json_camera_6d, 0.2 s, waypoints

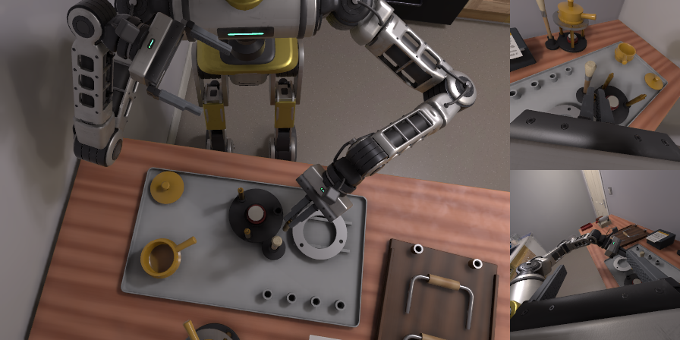R -77 -156 661, 89 42 17, -40 91 -15, 110. L 80 106 829, -64 63 44, -60 -77 23, 6. Base. Camera 979, -1 -28 -96
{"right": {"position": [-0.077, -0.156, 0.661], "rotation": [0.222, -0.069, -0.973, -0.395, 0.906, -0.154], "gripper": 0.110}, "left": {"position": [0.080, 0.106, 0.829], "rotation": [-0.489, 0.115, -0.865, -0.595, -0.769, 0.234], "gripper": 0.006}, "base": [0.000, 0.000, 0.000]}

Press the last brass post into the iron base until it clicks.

{"right": {"position": [-0.077, -0.157, 0.660], "rotation": [0.222, -0.068, -0.973, -0.396, 0.905, -0.154], "gripper": 0.110}, "left": {"position": [0.061, 0.067, 0.857], "rotation": [-0.518, 0.073, -0.852, -0.526, -0.813, 0.250], "gripper": 0.000}, "base": [0.000, 0.000, 0.000]}
